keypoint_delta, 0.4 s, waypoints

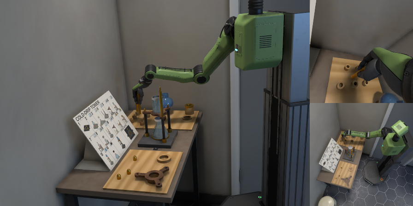R -146 643 1919, 0 100 0, -72 0 70, 5, tips 16 42 124, 22 62 127, 3 61 127, -10 40 66. Base. Camera 780, -3 32 95, 100 8 0

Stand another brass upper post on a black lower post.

R500405501496500502503500496t499514494i499496498m501493498r500500500 B500500500
